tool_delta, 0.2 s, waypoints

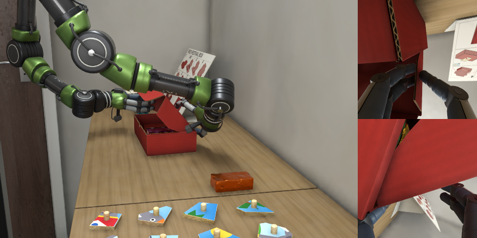R 28 300 1137, -51 20 83, -43 -90 -5, 75, tips 0 -45 146, 12 46 147, -12 47 147. L -101 287 1280, 99 13 3, 0 -22 98, 1, tips 0 11 145, 12 -10 147, -12 -5 146. Base. Camera 394, 0 26 97, 100 0 0

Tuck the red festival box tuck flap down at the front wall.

R502501500499501500506t500496500i500503500m500501500 L498485431499500501518t500508500i500494499m500491500 B500500500
